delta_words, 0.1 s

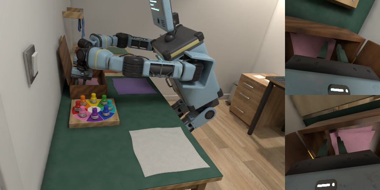R -376 510 1245, -18 98 -4, 95 19 26, 28. L -318 511 1029, -18 98 -5, -95 -19 -25, 28. Base. Camera 551, 5 44 89, 99 -11 0

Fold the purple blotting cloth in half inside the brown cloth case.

R right 2 up 26 away 1 tipaway 0 L right 2 up 27 tipaway 0 B500500500
